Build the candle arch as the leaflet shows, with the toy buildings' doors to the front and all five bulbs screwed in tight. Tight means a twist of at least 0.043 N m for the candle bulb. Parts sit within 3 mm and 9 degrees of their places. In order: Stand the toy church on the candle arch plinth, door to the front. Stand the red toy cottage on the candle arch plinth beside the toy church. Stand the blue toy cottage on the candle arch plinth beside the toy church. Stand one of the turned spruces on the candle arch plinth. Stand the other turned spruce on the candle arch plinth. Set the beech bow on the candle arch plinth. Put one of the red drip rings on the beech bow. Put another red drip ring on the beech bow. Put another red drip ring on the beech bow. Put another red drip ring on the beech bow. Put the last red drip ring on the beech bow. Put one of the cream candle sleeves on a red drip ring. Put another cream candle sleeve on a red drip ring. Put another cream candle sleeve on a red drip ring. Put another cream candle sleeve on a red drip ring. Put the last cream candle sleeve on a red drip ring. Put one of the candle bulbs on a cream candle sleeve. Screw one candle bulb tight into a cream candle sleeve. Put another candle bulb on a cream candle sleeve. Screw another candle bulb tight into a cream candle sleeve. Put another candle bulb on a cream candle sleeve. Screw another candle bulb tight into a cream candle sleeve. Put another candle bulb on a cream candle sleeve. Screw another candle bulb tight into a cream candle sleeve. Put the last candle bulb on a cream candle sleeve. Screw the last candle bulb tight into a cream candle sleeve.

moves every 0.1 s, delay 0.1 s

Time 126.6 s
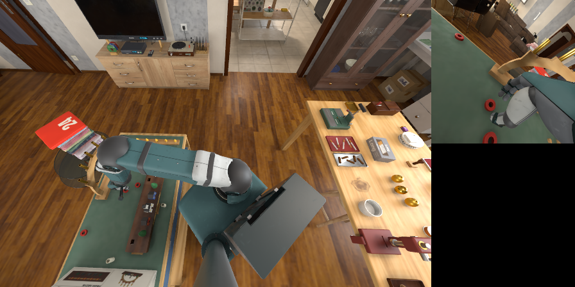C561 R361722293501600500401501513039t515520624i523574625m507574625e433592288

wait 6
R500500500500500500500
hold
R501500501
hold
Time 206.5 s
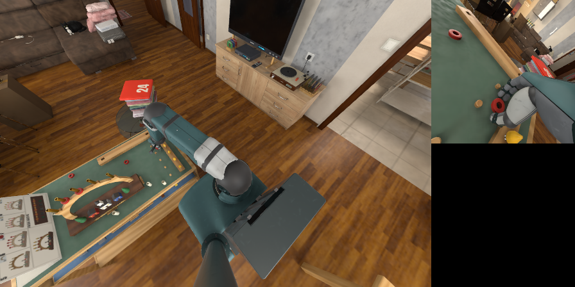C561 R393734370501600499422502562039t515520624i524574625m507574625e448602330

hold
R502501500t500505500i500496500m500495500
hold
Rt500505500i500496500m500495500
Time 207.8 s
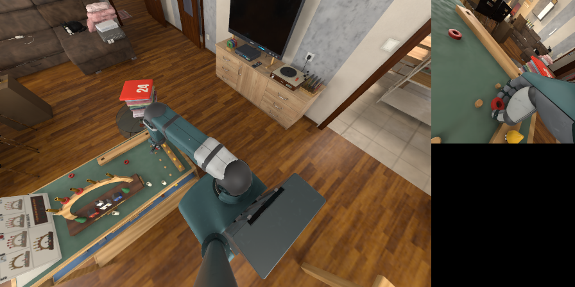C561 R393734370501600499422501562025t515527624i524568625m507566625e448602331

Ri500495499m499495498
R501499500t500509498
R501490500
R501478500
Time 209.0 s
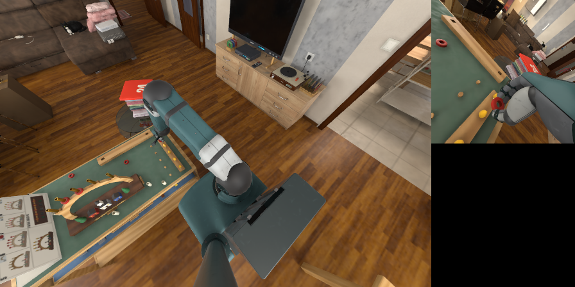C561 R408711374501600499428501569024t515528624i524568625m506565624e458578331

R543466513500508499500
R543466514500508499500
R543466514500508499500
R543465514500509499500
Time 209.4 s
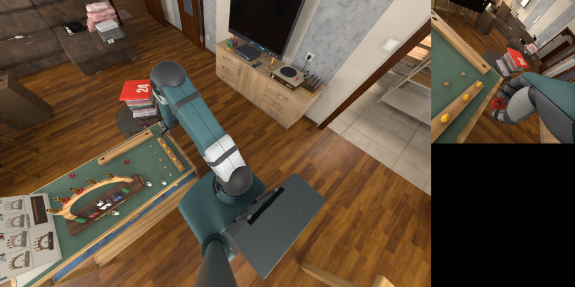C561 R425697379501600499436501577024t515527624i524568625m506565624e470564331

R544465513499509500500
R544466513499510500500
R544466514500510499500
R544466514500509499500
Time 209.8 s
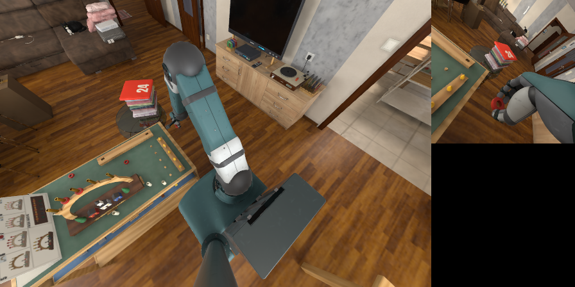C561 R442682384500600499447501585024t515527624i524568625m506565624e483552327

R544465514500509499500
R544465514500510500500
R544466514500510500500
R543466514500510499500
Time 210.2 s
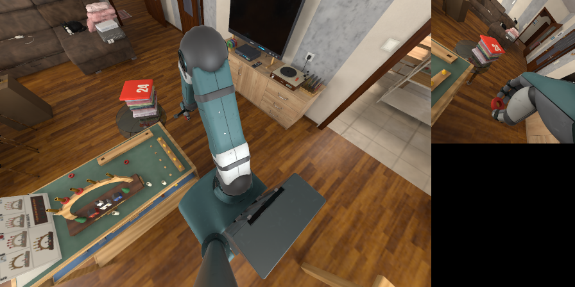C561 R459668389500600499459501591024t515527624i524568625m506565624e495542320

R541468513499510499500
R538471512499509499500
R533475510500507500500
R528479509500506500500i499495499m501496500
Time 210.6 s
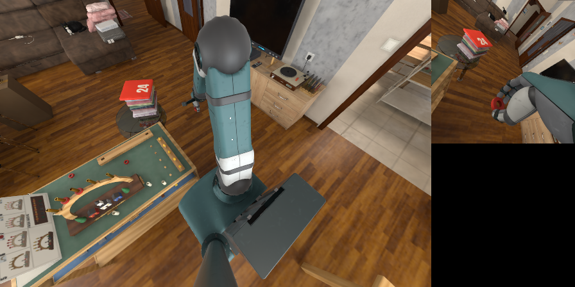C561 R475655393500600498472502596024t515527624i524568625m506565624e504536312

R522484507500505500500
R517488505500504500500
R510494503
hold
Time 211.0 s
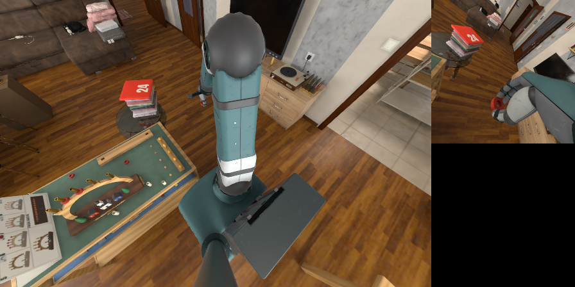C561 R484648396500600498479502598025t515527624i524568625m507566626e508534307

hold
hold
hold
hold
B500500502
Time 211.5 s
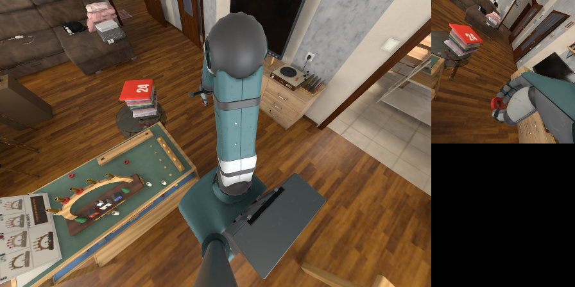C561 R485648396500600498480501598025t515527624i524568625m507566626e508534307

B500500507
B500500514
B500500521
B500500528
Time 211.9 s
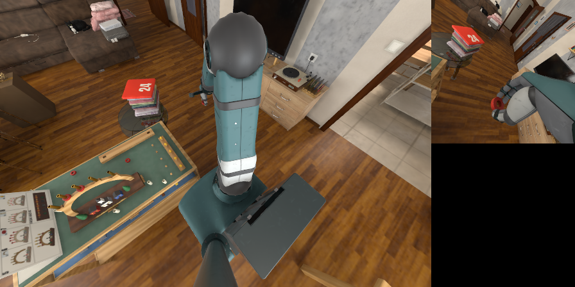C561 R485648396500600498480501598025t515527624i524568625m507566626e508534307

B500500535
B500500542
R499500499 B500500549
Rm500495498 B500500555
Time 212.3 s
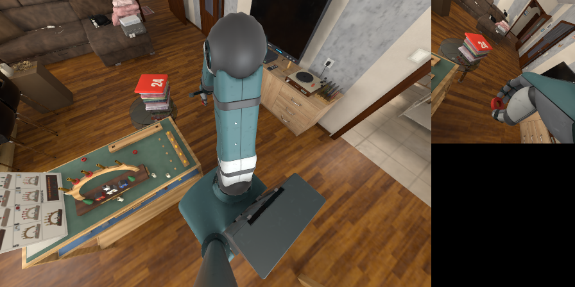C561 R485648396500600498480502598025t515527624i524568625m507566626e509534307

B501500560
B501500565
B500500570
R499499500500499500500 B500500575
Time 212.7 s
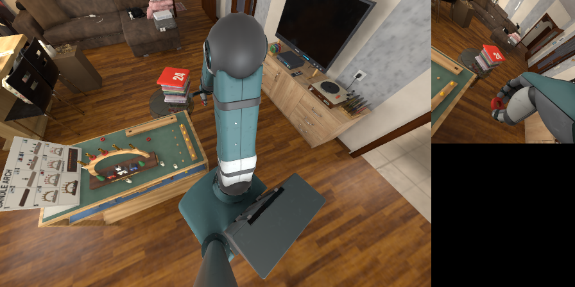C561 R485648396500600498480502598024t515527624i524568625m507566625e509534307

B500500579
B500500582
R500501500500500500500 B500500584
B501500586
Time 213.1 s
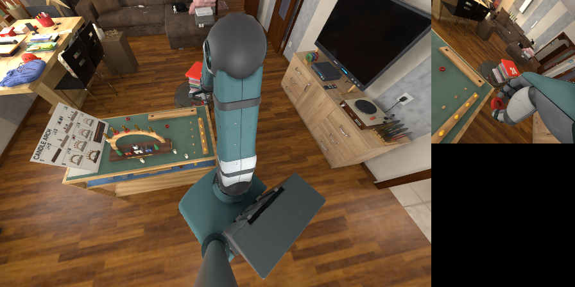C561 R485647396500600498479502598024t515527624i524568625m507566625e509534307

R500500500 B501500588
B500500589
B500500590
B500500590
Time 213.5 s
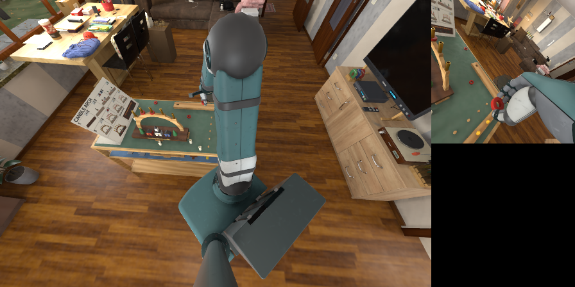C561 R485648396500600498479502598024t515527624i524568625m507566625e509534307

B500500589
B500500587
B501500585
B501500582
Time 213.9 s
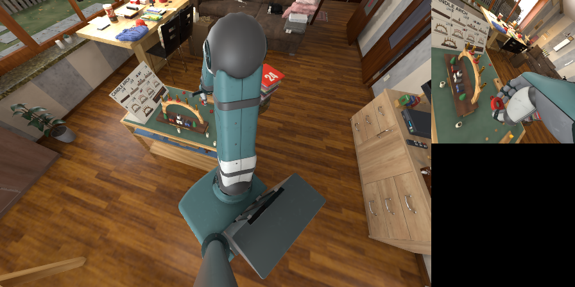C561 R485648396500600499479502598024t515527624i524568625m507566625e509534307

B500500578
B500500575
B500500571
B500500566
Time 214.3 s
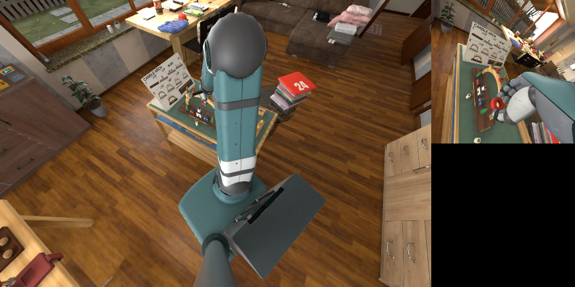C561 R485647396500600499479501598024t515527624i524568625m507566625e509534307

B500500560
B500500554
R501500500 B500500549
B500500542
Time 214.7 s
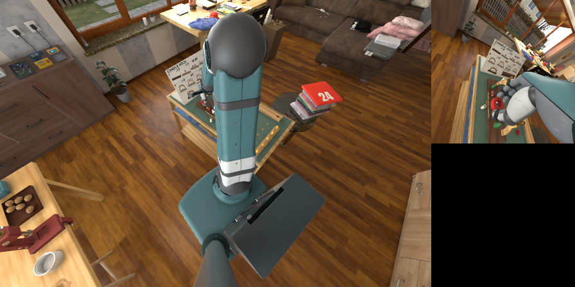C561 R485648396500600499479501598024t515527624i524568625m507566625e509534307

B501500535
B501500528
Rt502509498m499495497 B500500521
B500500514
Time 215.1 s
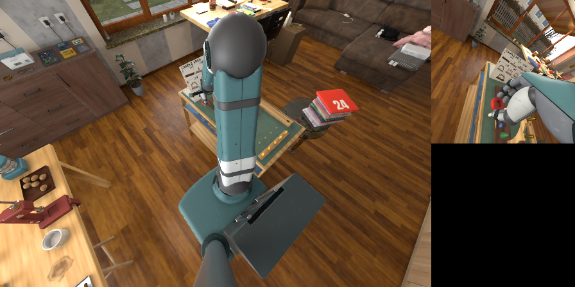C561 R485648396500600499479501598024t515527624i524568625m507566625e509534307

R501499500 B500500507
B503500502
B509500501
B519500501
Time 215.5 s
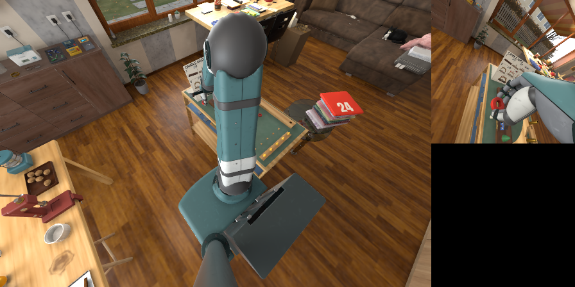C561 R485647396500600499479501598024t516527624i524568625m506565624e508534307

B528500503
Rt499509498m501496499 B536500504
B543500505
B550500506
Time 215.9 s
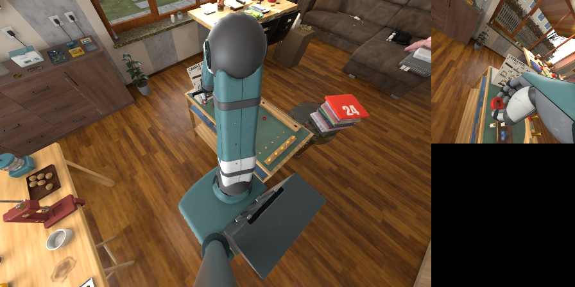C561 R485647396500600499479501598025t516527624i524568625m506565624e509534305

R500501501 B557500507
B563500508
B567500508
B570501509
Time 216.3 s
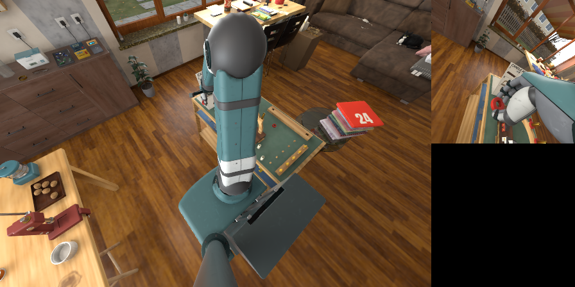C561 R485648396500600499479501598025t515527624i524568625m507565625e510534304

B573501509
B575501508
B575500507
B574500508
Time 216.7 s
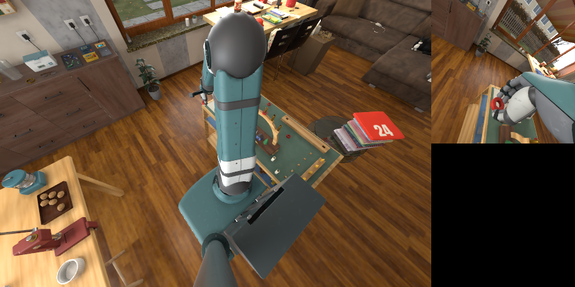C561 R485648396501600499479501598025t515527624i524568625m507565625e511534304

B573501508
B570501509
B567501507
B562500506
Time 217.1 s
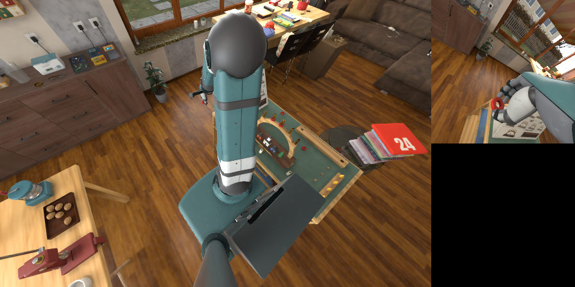C561 R486648396501600499479502598025t515527624i524568625m507565625e511534304

B557500506
B550500506
B543500506
B535500504
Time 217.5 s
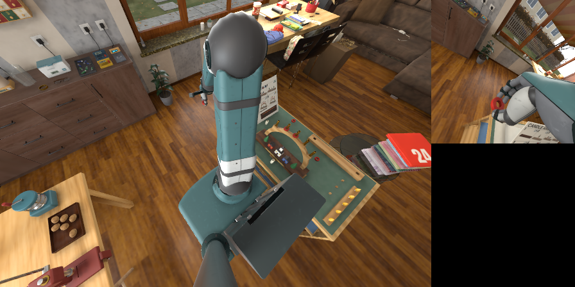C561 R486648396501600498479502598025t515527624i524568625m507565625e510534305

B527500503
B518500502
B510500501
B503500498
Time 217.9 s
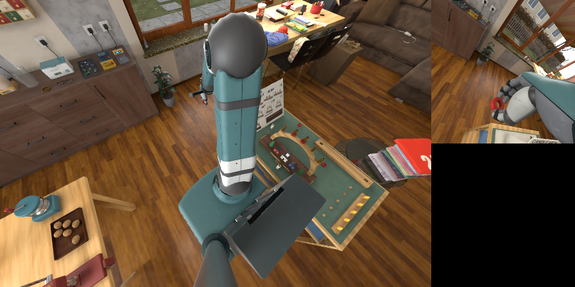C561 R486648396501600498479502598025t515527624i524568625m507565625e509534306

B500500493
B500500485
B501500477
B502500470
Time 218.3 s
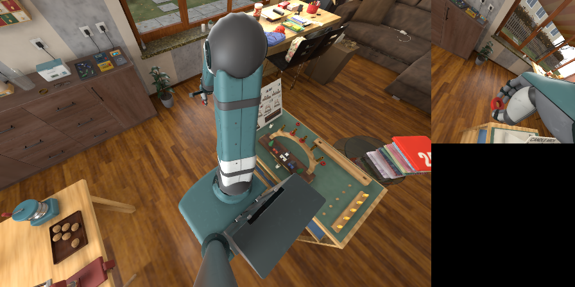C561 R485647396501600499479501598025t515527624i524568625m507565625e508534307

B502500464
R501500500 B503500458
R501500500500501500500 B503500451
B504500445
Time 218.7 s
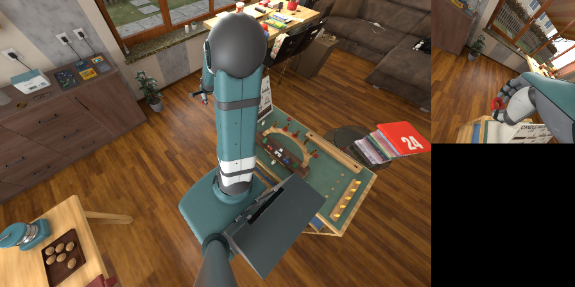C561 R486648396501600499479501598025t515527624i524568625m507565625e508534307

B504500439
R501500500500500500500 B504500434
B504500429
B505500425
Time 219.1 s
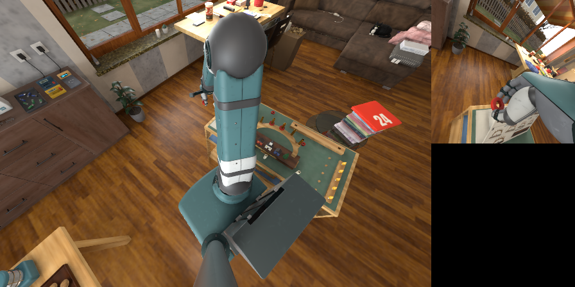C561 R486648396500600499480501598025t515527624i524568625m507565625e507534306

B505500421
R500500501 B505500418
B505500415
B506500413
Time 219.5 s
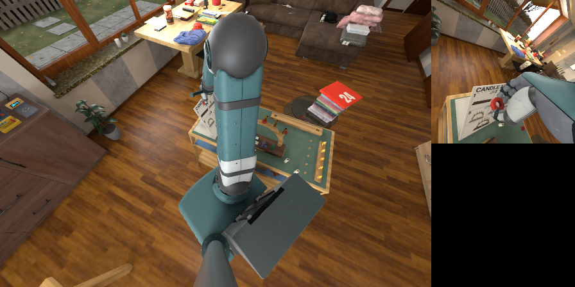C561 R486648397500600498480502598025t515527624i524568625m507565625e507534306

B506500411
B506500410
B506500410
B506500410
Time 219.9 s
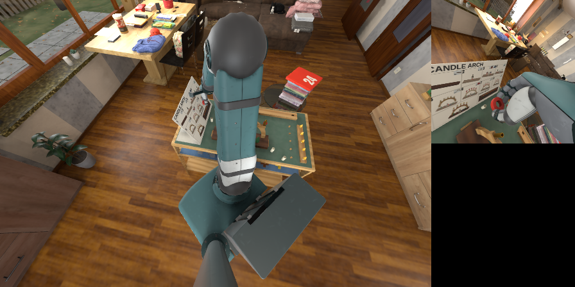C561 R486648397500600498480502598025t515527624i524568625m507565625e507534306

B506500411
B506500413
B506500415
B505500417
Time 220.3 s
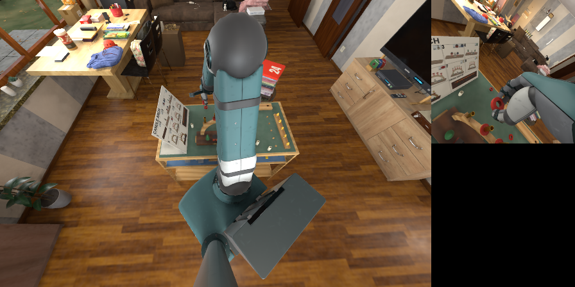C561 R486648397500600498480502598025t515527624i524568625m507565625e507534306

B505500420
B505500425
B505500429
B505500434
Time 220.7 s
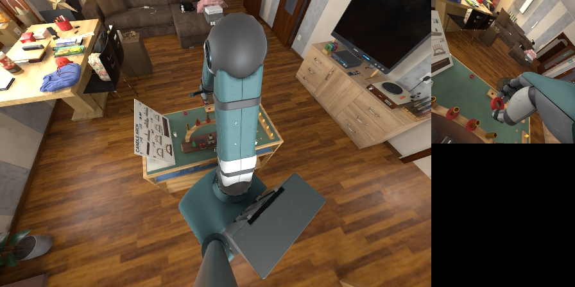C561 R486648397500600498480502598025t515527624i524568625m507565625e507534306

B504500439
B504500445
R500499499 B503500451
B503500458
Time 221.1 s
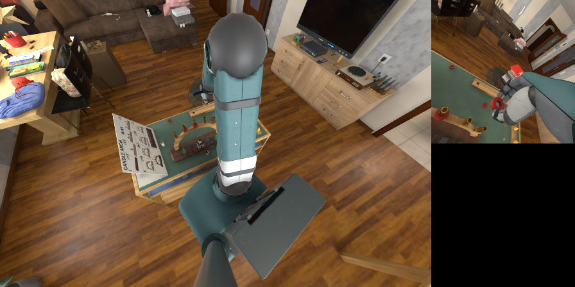C561 R486648397500600499480502598025t515527624i524568625m507565625e508534307

R499500500 B502500465
B502500472
B502500479
B501500487
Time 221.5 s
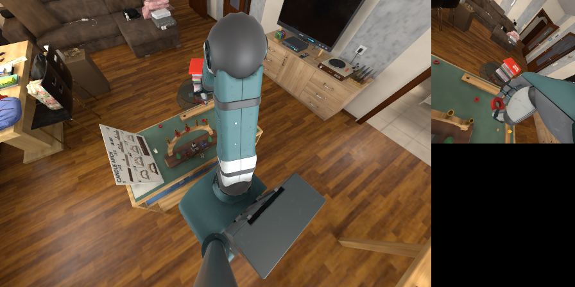C561 R485648396500600498480502598025t515527624i524568625m507565625e508534307

R499500499 B501500494
hold
hold
R500500501
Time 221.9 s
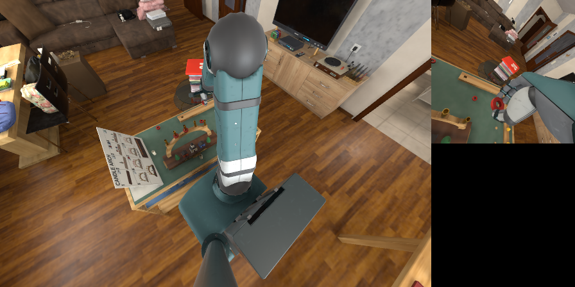C561 R485648396500600499480501598025t515527624i524568625m507565625e508534307

hold
hold
Rt501509498m499496499
R500503500e500503500
R500510500e500510500
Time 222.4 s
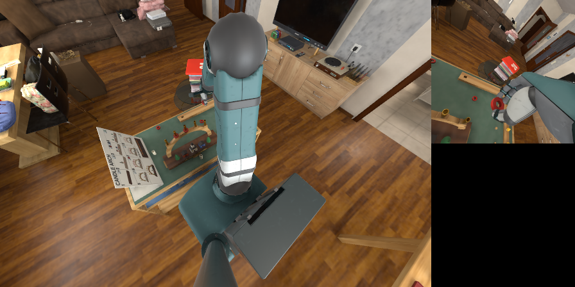C561 R485648396500600499480501598025t515527624i524568625m506565625e508534307

R500519500e500518501
R500525500e499523502
R500528500e499524503
R500526500e499523502
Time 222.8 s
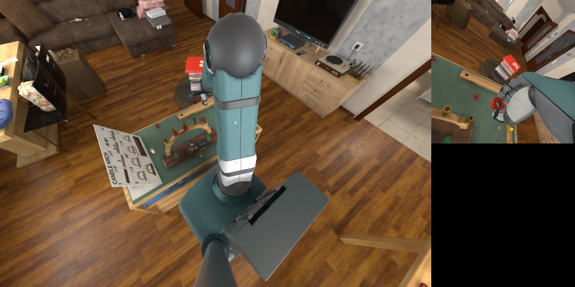C561 R485649396500600499480501598025t515527624i524568625m506565625e508533308

R500523500e500522500
R500521500e500522499
R500521500e500522499
R500517500e501521497
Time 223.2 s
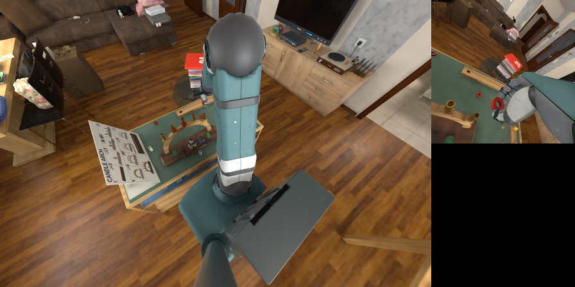C561 R485649396500600499480501598025t515527624i524568625m506565625e508533308

R500510500e501515495
hold
hold
hold
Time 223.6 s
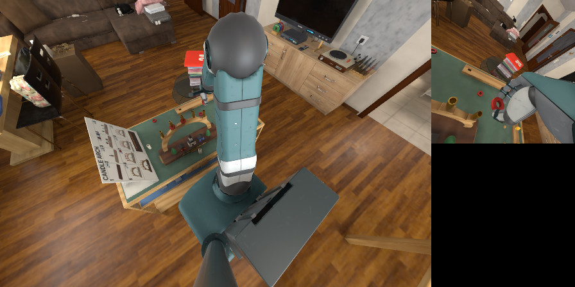C561 R485647396500600499480501598025t515527624i524568625m506565625e508534307

hold
R499501498
R497505492500499500500
R495510485500498500500
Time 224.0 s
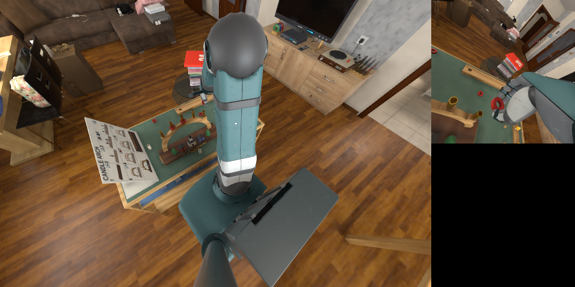C561 R485648396500600498479501598025t515527624i524568625m506565625e508534307

R495514484500498500500
R497515488500498500500
R498514494
R499512498
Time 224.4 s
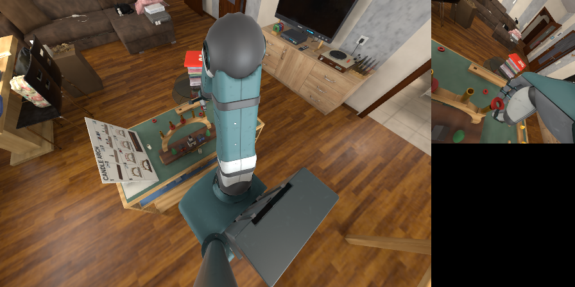C561 R484653390500600499477501597025t515527624i524568625m506565625e507534307

R499507499
R500503499
hold
hold
hold
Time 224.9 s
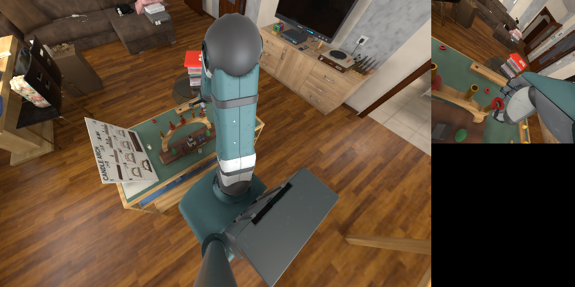C561 R483656390500600498477502597025t515527624i524568625m506565625e507535309

hold
hold
R500503502
R499505503
R499504502
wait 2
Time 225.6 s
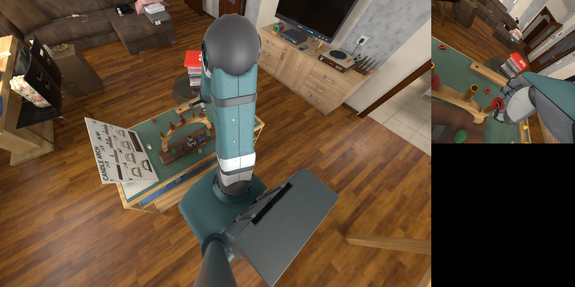C561 R483657391500600498477502597025t515527624i524568625m506565625e506536310

hold
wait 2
Rt500509498i499494499m501496499
hold
hold
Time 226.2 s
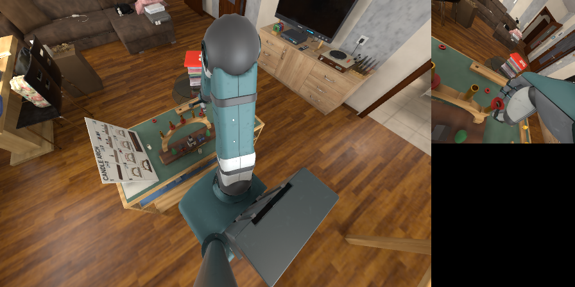C561 R483657391500600498477502597025t515527624i524568625m506565625e506536310

hold
hold
R501501500500499499500
R501504500
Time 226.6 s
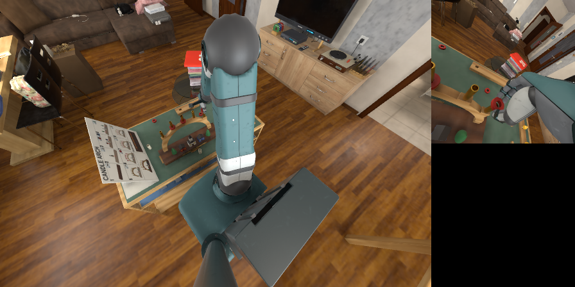C561 R483657391500600498477502597025t515527624i524568625m507566625e506536310

R500506500500500500500
R500506500
R500505500
R500505500
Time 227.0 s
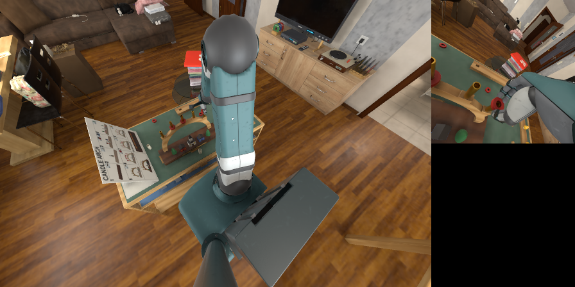C561 R483659391501600498476502597025t515527624i524568625m507566625e506536312

R500506500
R500506500
R500506500
R500506500
